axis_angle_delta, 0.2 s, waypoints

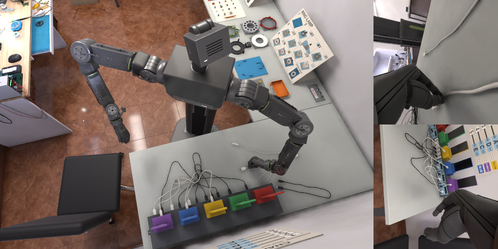R 336 -340 967, 39 -18 -90, 42 91 0, 15, tips 13 20 105, 13 59 105, 6 37 62, -8 34 55, -18 33 50. L 228 399 793, 44 -38 -81, 66 75 0, 0, tips 12 -34 105, 14 -43 106, 6 -38 53, -8 -35 48, -18 -35 43. Base. Camera 585 119 2103, -36 -12 -93, -30 95 -1

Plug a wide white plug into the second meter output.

right position: 0.0 0.0 0.0; thumb: 0.0 0.0 0.0; index: 0.0 0.0 0.0; middle: 0.0 0.0 -0.1; ring: 0.0 0.0 0.0; little: 0.0 0.0 -0.1
left position: -2.2 -2.2 0.0; rotation: -0.08 0.00 1.00 6.5; thumb: 0.2 -1.6 -0.6; index: 0.3 1.6 -0.7; middle: 0.0 0.0 0.0; ring: 0.0 0.0 0.0; little: 0.0 0.1 0.1
base: 0.0 0.0 0.0
